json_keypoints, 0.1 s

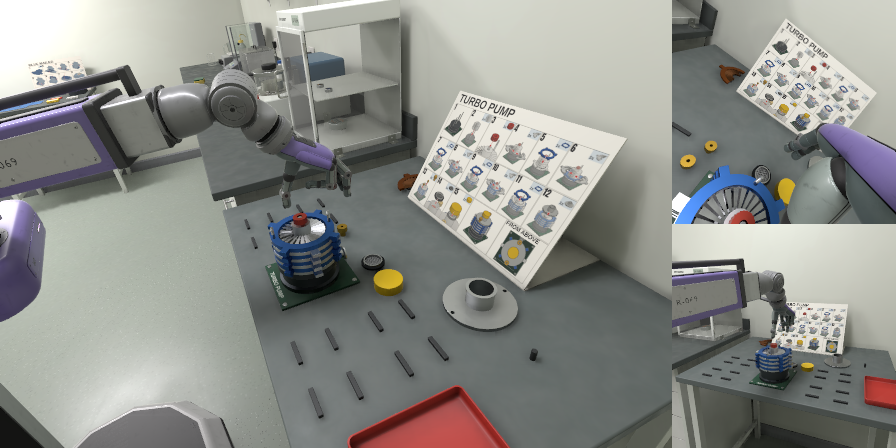R 632 -233 192, -1 6 -100, 96 -26 -3, 93, tips 15 -10 122, 24 104 119, 6 105 123, -9 31 78, -19 32 71. Base. Camera 359 -783 516, 41 73 -54, 83 -54 -11
{"arm": {"points": [633.9, -240.3, 311.7, 578.0, -218.2, 193.5, 687.0, -248.2, 190.4], "thumb": [14.8, -9.6, 122.1], "index": [23.5, 103.9, 119.0], "middle": [6.1, 105.3, 122.7], "ring": [-8.7, 31.5, 78.2], "little": [-18.9, 32.3, 71.5]}, "base": [0.0, 0.0, 0.000]}

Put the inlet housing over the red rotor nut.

{"arm": {"points": [633.2, -239.8, 312.3, 577.3, -217.7, 194.1, 686.3, -247.6, 191.0], "thumb": [14.9, -10.2, 121.8], "index": [23.6, 104.0, 119.2], "middle": [6.3, 105.9, 123.0], "ring": [-9.0, 31.8, 78.7], "little": [-18.0, 32.5, 70.8]}, "base": [8.0, 4.1, 0.002]}
